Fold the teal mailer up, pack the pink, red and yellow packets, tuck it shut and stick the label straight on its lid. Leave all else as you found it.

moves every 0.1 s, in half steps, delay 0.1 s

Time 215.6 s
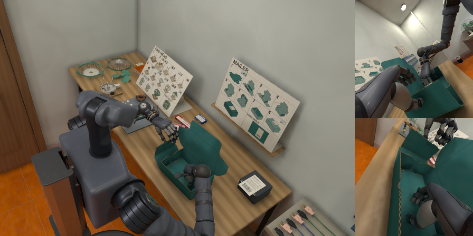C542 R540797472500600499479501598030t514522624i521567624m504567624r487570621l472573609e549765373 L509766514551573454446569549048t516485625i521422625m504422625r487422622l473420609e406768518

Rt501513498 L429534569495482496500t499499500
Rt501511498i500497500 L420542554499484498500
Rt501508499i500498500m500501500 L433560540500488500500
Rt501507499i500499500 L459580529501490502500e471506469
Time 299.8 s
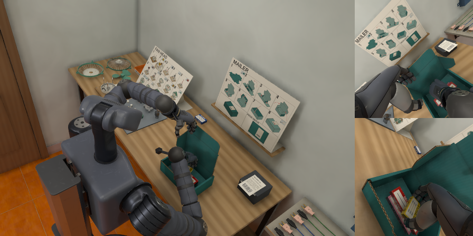C542 R536785481516598492543501590056t516511625i521583625m504581626r487574621l473578609e543773394 L529727486503600501412503452051t515486624i521420625m504420625r488420622l473417610e457707533

R502512499
R500504500
hold
Rt500516498
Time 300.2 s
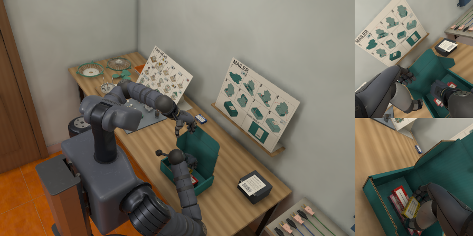C542 R536787481516598492543500590056t515511625i521583625m504581625r487574621l473578609e543773394 L529728486503600501412503452051t515486624i521420625m504420625r488420622l473417610e457707533

Rt500517498
hold
Rt500516498
L503500500
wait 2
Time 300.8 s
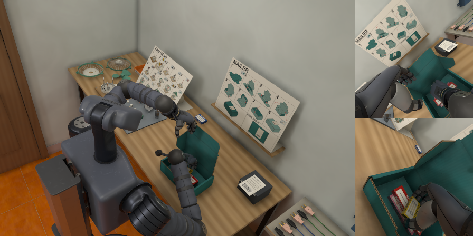C542 R536787481516598492543500590056t515511625i521583625m504581625r487575621l473578609e543773394 L529728486503600501412503452051t515486624i521420625m504420625r488420622l473417610e457707533

hold
Rt500508500i500495500m500498500
Rt501500500i500499500m500499500
Rt500498500i500502500m500502500r500502500l500502500
Rt500498500i500503500m500503500r500504500l500503500
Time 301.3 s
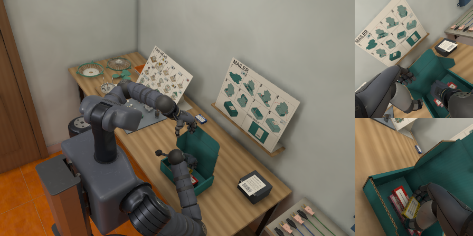C542 R536787481516598492543500590059t515509625i521584625m504582625r487575621l473579609e543773394 L529728486503600501412503452051t515486624i521420625m504420625r488420622l473417610e457707533

Rt500497500i500504500m500504500r500505500l500505500
Rt500495500i500505500m500506500r500510500l500510500
Ri500503500r500512500l500507500
Rt500498500m500503500
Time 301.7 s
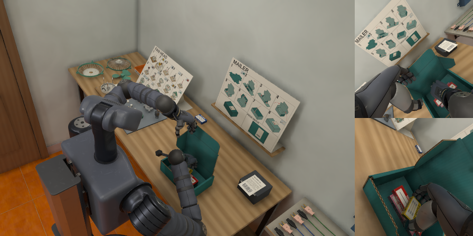C542 R536787481516598492543501590069t515505625i521589625m504588625r487585621l473588609e543773393 L529728486503600501412503452051t515486624i521420625m504420625r488420622l473417610e457707533

Rl500503499
Rl500503499
R500490500
R500468500e514486512
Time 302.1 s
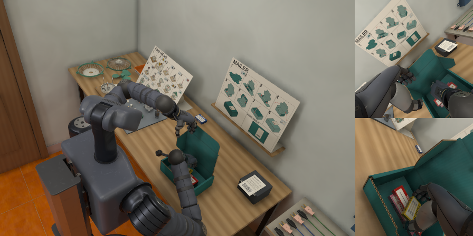C542 R536786481515598492543501590069t515505625i521589625m504589625r487589621l473591608e543773394 L529728486503600501412503452051t515486624i521420625m504420625r488420622l473417610e457707533

R500464500e519480513
R500480500e513488508
hold
hold
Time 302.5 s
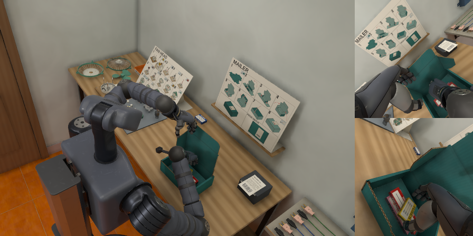C542 R536782481516598492543500590069t515505625i521589625m504589625r487589621l473591608e545770396 L529728486503600501412503452051t515486624i521420625m504420625r488420622l473417610e457707533

hold
R498496497509504499500t500504500i500495500m500495500r501494500l500493501 L533486506500498503500
R497494492518508497500 L569474511496498505500
R500494490520510498500t500504500i500495500m500495500r500494500l500494500 L584468512497500507500
R500494490518510497500t500504500i500495500m500495500r500495500l500496500 L582470513497500507500
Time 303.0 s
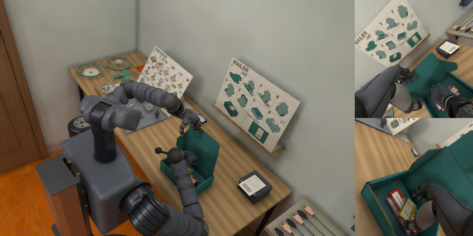C542 R536781480517599500546492588062t515508625i521584625m504584625r488584621l473584609e544772392 L538724488500600500412500452051t515486624i521421625m504420625r488420622l473417610e465704529

R497494492518510497500t500504500i500495500m500495500r500495500l500496500 L576482525494500509500
R497494492519510496500t500504500i500495500m500495500r500495500l500495500 L574498539492500513500
R497494492519508496500t500504500i500495500m500495500r500495500l500496500 L572510550490500517500
R497494492519508499500t500504500i500495500m500495500r500495500l500496500 L566522552488500521500
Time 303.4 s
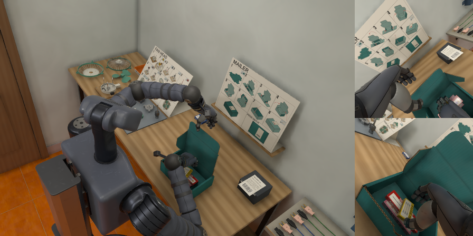C542 R535780479520597512552479583052t515512625i521579625m504579626r488578621l473579609e542775386 L555721494490599495413489452051t515486624i521421625m504420625r488420622l473417610e475701523

R499494491519510499500t500504500i500495500m500495500r500496500l500495500 L546538538487500524500
R499494491519510496500t500505500i500495500m500495500r500496500 L524548520487500524500
R495496493518510495500t500505500i500495500m500495500r500496500l500496500 L506534508493500515500
R497498495518508495500t500505500i500495500m500495500r500496500l500495500 L500514503498500504500
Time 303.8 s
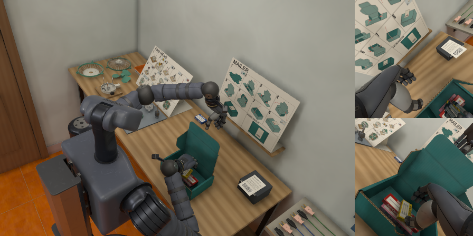C542 R535778477523594526558465574039t515518625i521572625m504572625r488572621l473573609e540778381 L563730500473595485417469455051t515486624i521421625m504420625r488420622l473417610e482703517

R497504500516508491500t500505500i500495500m500495500r500496500 L498502501
R501510504516508489500t500505500i500495500m500495500r500496500l500495500
R503512508515508487500t500505500i500495500m500495500r500496500l500495500
R505512507515508487500t500505500i500495500m500494500r500496500l500495500e492506489
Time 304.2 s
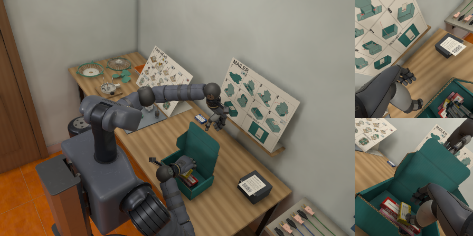C542 R536779478532588536559452565027t515524625i521565625m504565626r488567621l473567609e536780377 L562730501473595485416469455051t515486624i521421625m504420625r488420622l473417610e482703517

R503512508515510487500t500506500i500495500m500494500r500496500l500495500e491506491
R502512506514508488500t500506500i500495500m500494500r500496500l500495500
R501514504509504491500t499506500i500495500m500494500r500496500l500495500
R501516502t499506500i500494500m500494500r500496500l500495500
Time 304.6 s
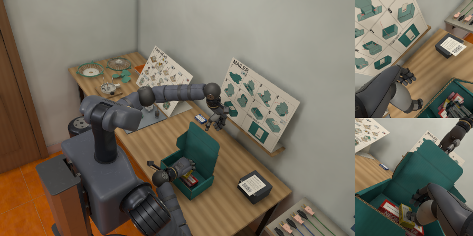C542 R536781480541581541558442558015t516530625i521560626m504559626r488563621l473562609e535781375 L562730501473595485416469455051t515486624i521421625m504420625r488420622l473417610e482703517

R500516500t500506500i500494500m500494500r500496500l500495500
R500520500t500504500i500494500m500494500r500496500l500495500
R502524499t500503500i500494499r500496500l500495500
R503526500t500501501r500496500
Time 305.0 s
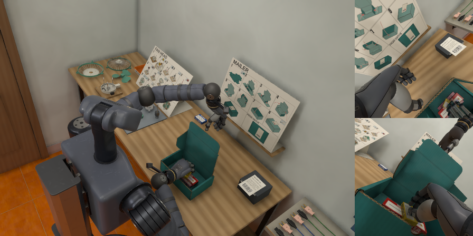C542 R536784480542580542557441557000t515542623i521554626m504552626r488558621l473556609e534782373 L562730500473595485416469455051t515486624i521421625m504420625r488420622l473417610e482703517

R503522500i499497499r500496500
Rt500497502i499496499m500499499r500496500
R504518502t500496501i499494498m500498498r500496500
Rt501508496i499486495m501494497
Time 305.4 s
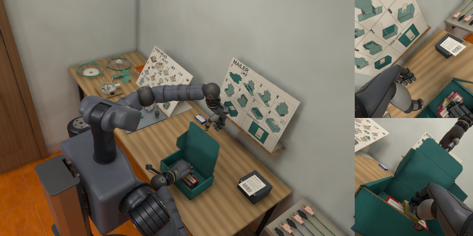C542 R536785480542580543557440556000t515548622i522556627m504552626r488553621l473553609e533782373 L562730500473595485416469455051t515486624i521421625m504420625r488420622l473417610e482703517

Rt503520489i498479491m501491495
Rt502515493i498483493m501490496r500495500l500496500
Rt502509496i498487495m500492497
Rt502503499i500490497m500494499 L505502504
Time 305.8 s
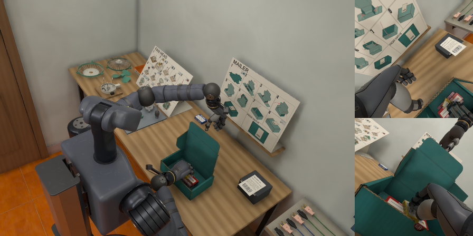C542 R536785480543580543557440556000t514548621i522553626m504551625r488548622l473550610e533782373 L562730500473595485416469455051t515486624i521421625m504420625r488420622l473417610e482703517

Rt501498501i499493498m500496499
hold
L501500502
L501500502
L494506495
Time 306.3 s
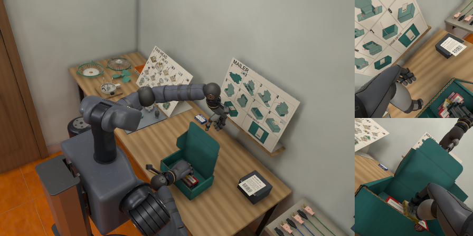C542 R536785480543580543556440556000t514548622i522554627m504550625r488547621l473549609e533782373 L562730501473595485416469455051t515486624i521421625m504420625r488420622l473417610e482703517

L481516484e483508514
Re502500499 L468520476500500503500
L461516469498500504500
L460512464
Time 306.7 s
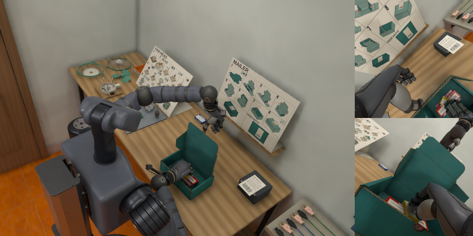C542 R536785480543580543557440556000t514548622i522554627m504550625r488547621l473549609e534782373 L557733496472595485417469454051t515486624i521421625m504420625r488420622l473417610e478705521

L460510464498500504500
L460510464
L460510464e486506512
L461516466t501503501e482492513
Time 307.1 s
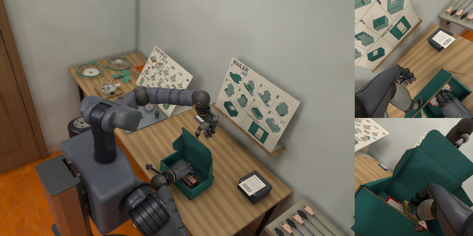C542 R536785480543580543557440556000t514548622i522554627m504550625r488547621l473549609e534782373 L548735488471594484417467455047t514483624i521421625m504420625r488420622l473417610e475707523

L463526468498500504500t502506501e482496513
L469538473500500500500t502507501e485510513
L478548479503500493500t502507501
L486554488506500488500t502507500
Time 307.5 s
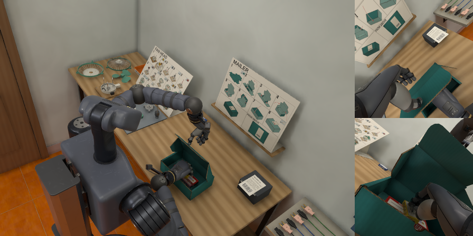C542 R536785480543580543557440556000t514548622i522554627m504550625r488547621l473549609e534782373 L540742482473595485417469454050t514485625i521421625m504420625r488420622l473417610e471709526

L494558495508500487500t502505500
L503560505504500492500
L515560514498500501500
L518546515498500504500t501500500
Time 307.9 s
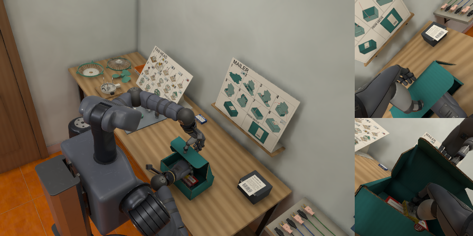C542 R536785480543580543557440556000t514548622i522554627m504550625r488547621l473549609e534782373 L540752481478597488415474454055t516490624i521421625m504420625r488420622l473417610e469715527

L511526509500500503500t500495500i500502500m500501500r500506500l500506500
Lt500489500i500504500m500502500
hold
Lt500491500
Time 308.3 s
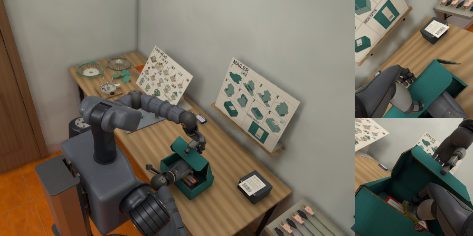C542 R536785480543580543557440556000t514548622i522554627m504550625r488547621l473549609e534782373 L541756483476596487416472454052t515489624i521421625m504422625r488425622l473423609e469716527

Li500504500
Li500503500
R502508499498500501500
R502494496502502499500 Lt501496500
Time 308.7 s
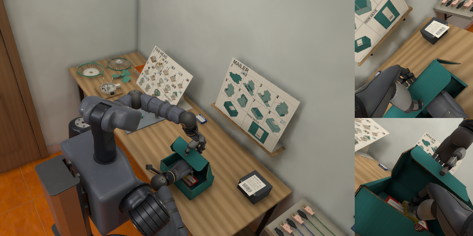C542 R536785480543580543556440556000t514547622i522554627m504550625r488547621l473549609e534782373 L541756483476596487416473454051t515488625i521421625m504422625r488425622l473423609e469716527

R498474477 Lt500497500i500502500
R491456445502504499500t501502499m500499499r500504500l500504500 Lt500498500i500501500m500499500
R495454420500510500500t501504499i499493497e502496457
R508462411495516503500t501505498i499492497m500499499e502494454 Lt500498500i500499500
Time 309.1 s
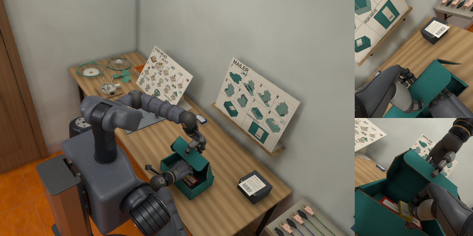C542 R535778469545579542558439553000t515545622i521552626m504549625r488549621l473552609e534782367 L542756483476596487416472454053t515489625i521421625m504422625r488425622l473423609e469716527

R524476410495518506500t502506498i499492497m501498499e502492447
R536492409496520505500t502507498i499491497e506488435
R552498417497518502500t502508497i499490496m501497498e519476426 Lt501497500i500502500
R568498433499508498500t501500500i499494498m500499499e536456419 Lt501495500i500503500m500501500
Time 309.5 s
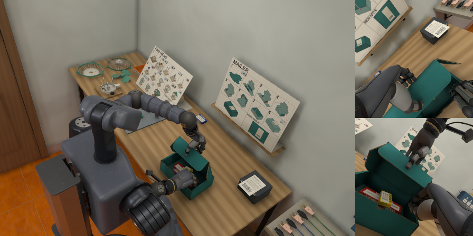C542 R541775452547581534566442547000t515546622i521553626m504550625r488551621l473553609e536779353 L542756483476596487416472454054t515490625i521421625m504421625r488425622l473423609e469716527

R577496453500498497500t500498500i500496498m500500499e554438413 Lt501494500
R580494468502488496500t500498500i500496499e561422416
R566490486502478496500t500498500i500497499e556416424
R539486500503470498500e546420441 Lt500496500i500501500m500499500
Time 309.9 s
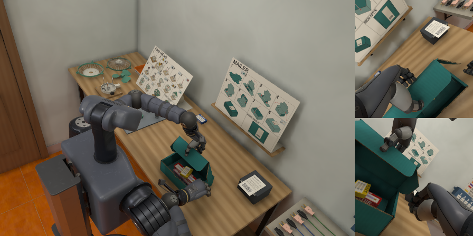C542 R557773443547580537563440550000t515544622i522553626m504550625r488551621l473553609e548763335 L542756483476596487416472454052t516489625i521421625m504422625r488425622l473423609e469716527

R523486516502466499500 Lt501497500
R524486527502464499500 Lt501498500
R523488526502472499500
R512494514m500499500
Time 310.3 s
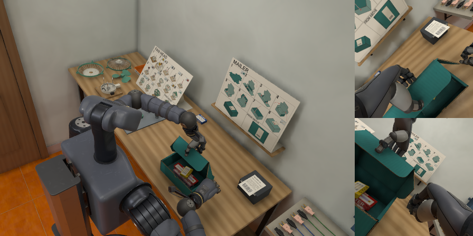C542 R563770447536579549547439564000t514541623i521549625m504550625r488551621l473553609e555750329 L542756483476596487416472454053t516490625i521421625m504421625r488425622l473423609e469716527

R503500505500496500500 Lt501496500i500502500
Lt501495500
R500500500 Lm500501500
R495500506i500501500
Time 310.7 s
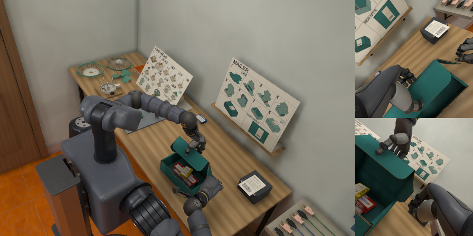C542 R563770448535579550546439565000t514541623i521549625m504550625r488551621l473553609e555749329 L542756483476596487416472454053t516489625i521421625m504421625r488425622l473423609e469716527

R488500518
R485500528t500501499 Lt501496500i500501500
R485500530 Lt501497500m500499500
R482500530
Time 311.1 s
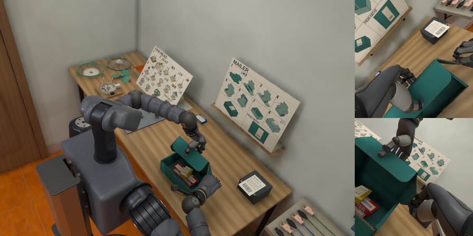C542 R561770452535579550546439565000t514541623i521549625m504549625r488551621l473553609e555755335 L542756483476596487416472454053t516489625i521421626m504422625r488425622l473423609e469716527

R482502530 Lt500498500
R486502525 L496508498503500493500t500497500i500501500
R492500513t501501500 L488516489511500480500t501496500i500502500
L480522485516500474500t501493500i500503500m500501500
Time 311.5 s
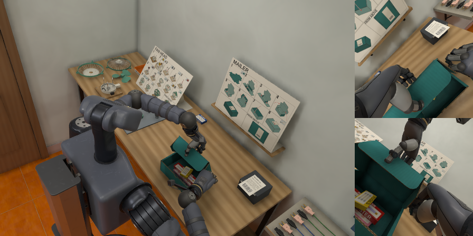C542 R558770457535579550546439565000t514540623i521548625m504549625r488551621l473553609e554760341 L541757482479597488415476453054t515490624i520421625m504421625r488425622l473423609e467717528

L477524482517500471500
R513500481500498500500i501503500e508474473 L477526482517500469500
R534500444500496500500e512430423 L479528483517500469500t501496500i500501500
R547500418502486499500 L485524486513500476500t500498500m500499500
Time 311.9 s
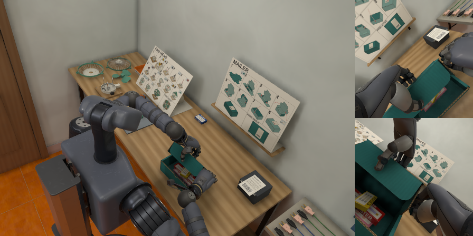C542 R560770454535579550545439565000t514540623i522549625m504549625r488551621l473553609e556753333 L537761479502600501412502452051t516488625i520422626m504422625r488425622l473423609e463722529

R548498412502474499500 L494512492
R534498434498474501500 Lt500499500i501500500
R515500472498486501500
R503500498
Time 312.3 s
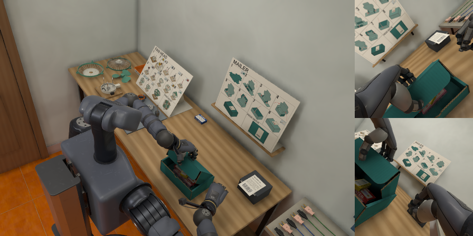C542 R568769439527579555534438571000t514540623i522549625m504549625r488551621l473553609e555730316 L535763477509600505413510452054t515489624i521420626m504421625r488425622l473423609e462723529

R501500502 Lt501497500i500503500
L502502503502500499500t501495500m500501500
L504502502
L504504502
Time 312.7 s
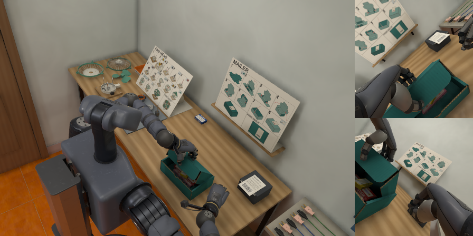C542 R568769439527579555534438571000t514540623i522549625m504549625r488551621l473553609e555730316 L535763477509599505413510452053t516489624i521421626m504422625r488425622l473423609e462723529

Li500501500
Lt500497500m500499500
R503500500i501503501 L501504502502500499500
R518498505506512498500t500496500i501507501m500505500r500505501l499505500 L492514496506500488500t500498500
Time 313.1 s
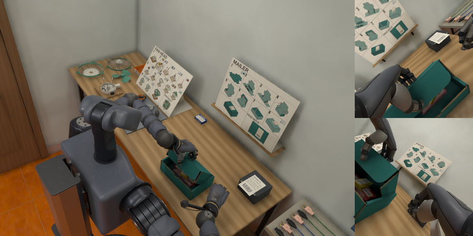C542 R568769439527579555534438571000t514540623i522549625m504549625r488551621l473553609e555730316 L535763477509599505413511452053t516489624i521421626m504421625r488425622l473423609e462724529

R536498509513526494500t500488501i501515502m500513502r500512501l499509500 L483526490514500478500i500501500
R542498512515534490500t500482501i501517501m500516501r500515500l500516500 L481534487516500474500t501497500i500502500e495532493
R545498512515534490500i500519501m500514500l499514500 L482538485513500474500t500495500i500503500m500501500e496534491
R545508512514532488500i499512499m500510499r500509499l500509500 L485542489511500480500t500494500i500505500e494534492
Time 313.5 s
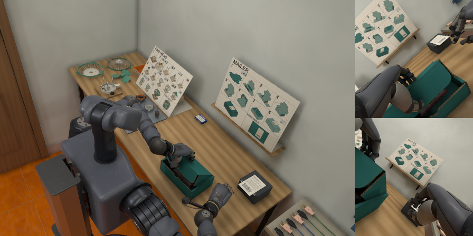C542 R575769441541572556543431558021t514527624i523562628m504563626r488563622l472565610e553743320 L532768475524596513416528454054t516490624i521420626m504421625r488425622l473423609e461730528

R542518512512530486500i499507498l500505500 L486542490506500488500t500493499i500506499e496532491
R525516507509520491500t501500500 L494530495t500492499m500502499
Ri500500499 Li500505499m500503499
L501504502t500495500i500502500m500502500
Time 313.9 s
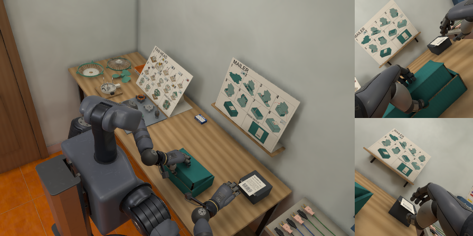C542 R583771442556565552547424544034t514522624i522571626m504570625r488570621l472572609e549753325 L530774473532593517418536455053t516489624i521422625m504421625r488425622l473423609e460734527

Lt500496500i500501500m500501500
R504502502t500501501i499499500 L500504500t500497500
R516512508500506497500e500512514 L489504491500500503500
R530522515504512495500 L479508481499500506500t499495500i500504500m501503500
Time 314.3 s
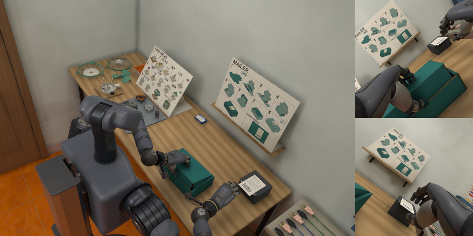C542 R584771443556564552547423544033t515523624i521570626m504570625r488570621l472572609e549754326 L530775473532593517418536455054t516489624i521420625m503419625r488425622l473423609e460734527

R535526519505514494500 L483518483497500507500t499494500
R537526518505512494500 L491526491497500507500t499495500
R537526518505512494500 L496530498497500507500t499498500i500502500m500502500
R533524516505512494500 L499532498497500507500t500498500i500503500m500504500r500503500l500503500
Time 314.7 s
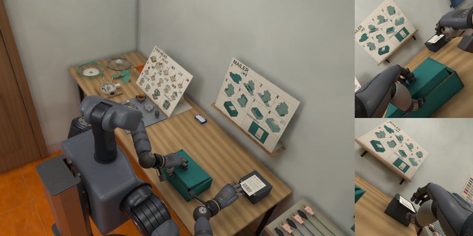C542 R593777447565559548547419536032t515524625i521570626m504570625r488570621l472572609e547763334 L526779469527595515417531454049t515485624i521422625m504420625r488425622l473423609e460737526

R520514511503508498500 L500528500
R507506503 L500524500t499499500
L500518503
R501502502500500500500 L500512503i500501500e500496503
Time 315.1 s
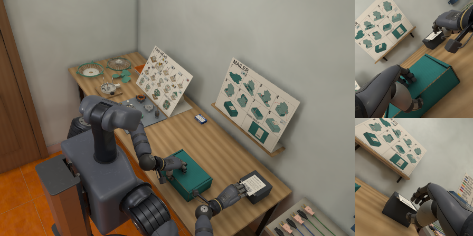C542 R595779448567558547547418533032t515524625i521570626m504570625r488570621l472572609e546765337 L526781469527595515417531454049t515486624i521423625m504420625r488428622l473426609e460739525

L502482506499502506500t500499500e502478510
R501502502 L501452512497506507500i500501500e495462518
L497450524496518505500t500501500i500497500m500498500r500491500l500492500e464450535
L491474536497528507500m500497500
